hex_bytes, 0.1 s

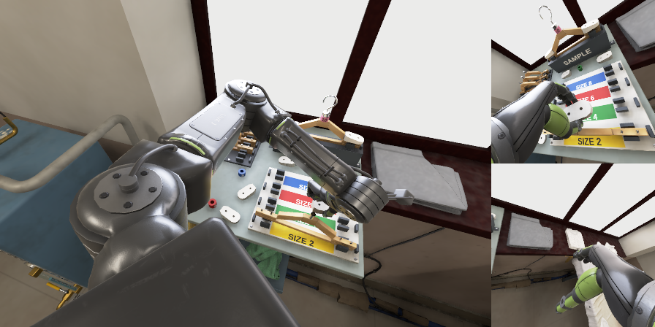R 516 241 154, 0 100 0, 81 0 59, 96, tips 15 -12 123, 21 106 124, 4 106 125, -13 107 122, -28 104 102. L 212 518 312, 0 100 0, 3 0 -100, 32, tips 15 -24 124, 24 -70 125, 7 -71 125, -10 -43 56, -22 -42 51. Base. Head 54 48. Camera 640, 0 74 67, 100 0 0

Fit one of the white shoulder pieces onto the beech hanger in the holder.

7F88008018008008000008008008008008008008008008008008008008008008008ED8B084A7E77EA8D9D42800800800800800800800800800800800800800800800800800800800800
